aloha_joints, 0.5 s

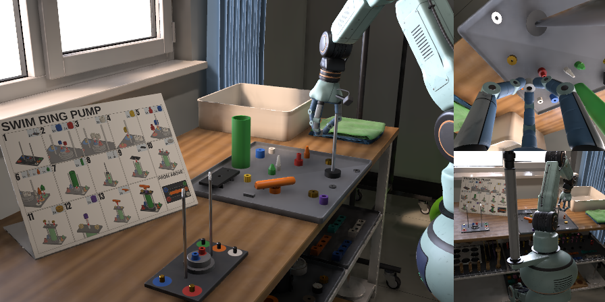R joints 50 21 102 20 47 -82, 333 -368 118, 12 1 -99, 93 34 12, 15, tips 0 -16 146, 13 7 146, -14 8 146. Torso joints 144. Base. Camera 119 1156 565, 30 -90 -32, -95 -31 0
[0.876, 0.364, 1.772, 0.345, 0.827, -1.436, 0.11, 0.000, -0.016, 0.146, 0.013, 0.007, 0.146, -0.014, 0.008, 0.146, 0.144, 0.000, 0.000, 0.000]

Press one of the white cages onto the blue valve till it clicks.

[0.638, 0.226, 1.865, 0.288, 0.808, -1.200, 0.00, 0.000, -0.006, 0.142, 0.000, 0.000, 0.139, -0.001, 0.000, 0.139, 0.144, 0.000, 0.000, 0.000]
